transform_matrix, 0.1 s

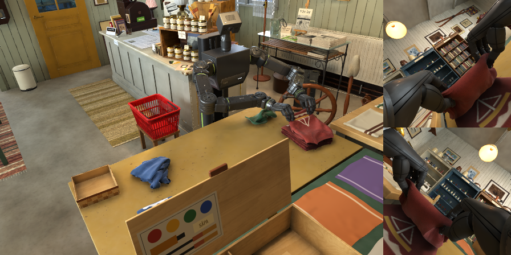R 635 -8 105, 66 18 -73, 71 18 69, 3, tips 13 30 104, 18 46 107, 3 45 107, -10 36 101, -23 40 92. L 644 108 105, 64 -24 -73, -69 25 -68, 2, tips 13 -31 105, 18 -46 106, 4 -45 107, -11 -37 102, -24 -40 92. Base. Camera 1533 -1090 888, -76 40 -52, 51 86 -8
right matrix: -0.254 0.705 0.662 0.635 0.967 0.183 0.176 -0.008 0.003 0.685 -0.729 0.105; gripper: 0.003; thumb: 0.013 0.030 0.104; index: 0.018 0.046 0.107; middle: 0.003 0.045 0.107; ring: -0.010 0.036 0.101; little: -0.023 0.040 0.092
left matrix: -0.344 -0.689 0.638 0.644 -0.939 0.251 -0.235 0.108 0.002 -0.680 -0.733 0.105; gripper: 0.002; thumb: 0.013 -0.031 0.105; index: 0.018 -0.046 0.106; middle: 0.004 -0.045 0.107; ring: -0.011 -0.037 0.102; little: -0.024 -0.040 0.092
base: 0.000 0.000 0.000

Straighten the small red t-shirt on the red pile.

right matrix: -0.253 0.707 0.661 0.624 0.967 0.183 0.175 -0.008 0.003 0.684 -0.730 0.092; gripper: 0.000; thumb: 0.019 0.070 0.079; index: 0.015 0.019 0.092; middle: 0.004 0.030 0.098; ring: -0.009 0.033 0.099
left matrix: -0.343 -0.690 0.638 0.633 -0.939 0.251 -0.234 0.110 0.002 -0.679 -0.734 0.093; gripper: 0.000; thumb: 0.019 -0.073 0.078; index: 0.015 -0.018 0.091; middle: 0.004 -0.030 0.098; ring: -0.010 -0.034 0.100; little: -0.023 -0.040 0.092
